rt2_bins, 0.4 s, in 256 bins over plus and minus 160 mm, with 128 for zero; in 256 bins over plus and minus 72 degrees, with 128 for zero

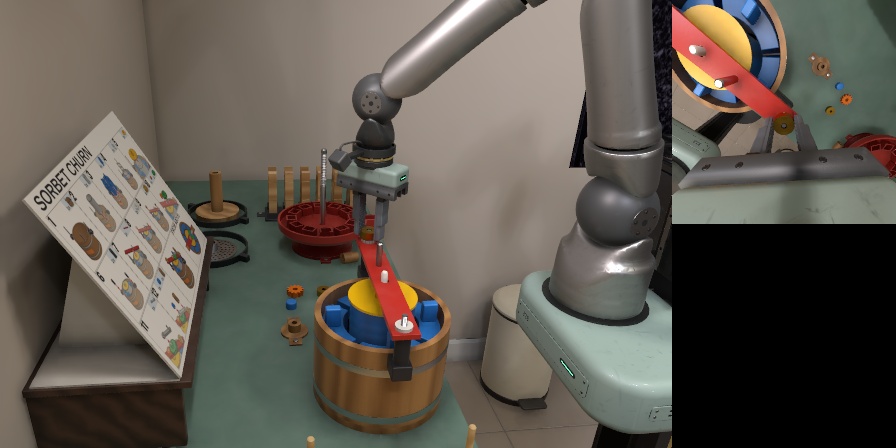R 402 -122 225, 0 0 -100, 73 -69 0, 29. Base. Camera 596 734 632, -14 -90 -41, -99 14 3

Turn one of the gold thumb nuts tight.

0 128 128 128 128 128 40 255 128 128 128
